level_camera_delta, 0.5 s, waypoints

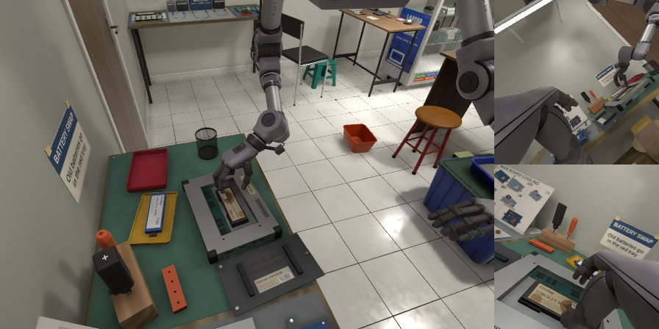R -43 598 577, -15 95 -29, -90 -25 -36, 57, tips 15 11 124, 24 83 125, 5 82 125, -11 40 66, -27 38 59. L 457 528 375, -68 73 -8, 73 68 9, 96, tips 15 12 123, 26 -105 124, 5 -106 125, -16 -106 122, -40 -102 103. Base. Camera 688, 0 66 75, 100 0 0

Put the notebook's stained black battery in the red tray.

R493542484533500482499t500499500i500500500m500500500r500500500l500500500 L500500500t500500500i500500500m500500500
